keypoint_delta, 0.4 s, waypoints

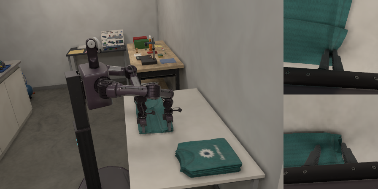R 135 1022 1599, 0 100 0, 10 0 -99, 50. L -62 1030 1583, 0 100 0, 10 0 -99, 7. Base. Camera 1048, -3 41 91, 100 7 0

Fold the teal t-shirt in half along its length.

R500497500500500500500500500 L500501500499499505500499496 B500500500
